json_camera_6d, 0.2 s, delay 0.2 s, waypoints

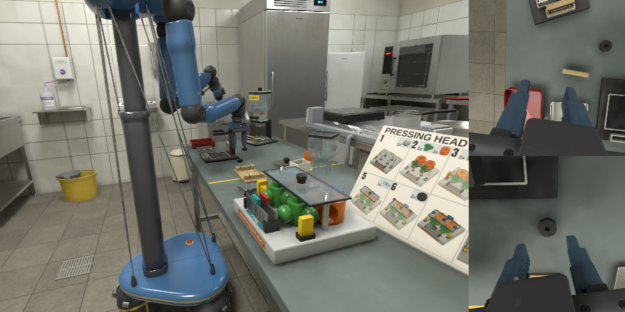R 24 -54 1400, 3 96 28, 88 -16 44, 48. L -74 -296 1671, 29 83 47, 20 43 -88, 42. Base. Camera 1208, -3 -96 -28
{"right": {"position": [0.024, -0.054, 1.400], "rotation": [-0.468, -0.230, 0.853, 0.883, -0.158, 0.442], "gripper": 0.048}, "left": {"position": [-0.074, -0.296, 1.671], "rotation": [0.935, -0.352, 0.042, 0.200, 0.425, -0.883], "gripper": 0.042}, "base": [0.000, 0.000, 0.000]}

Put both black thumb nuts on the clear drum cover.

{"right": {"position": [0.025, -0.039, 1.404], "rotation": [-0.465, -0.228, 0.855, 0.885, -0.159, 0.438], "gripper": 0.048}, "left": {"position": [-0.073, -0.296, 1.671], "rotation": [0.936, -0.351, 0.041, 0.197, 0.421, -0.886], "gripper": 0.042}, "base": [0.000, 0.000, 0.000]}
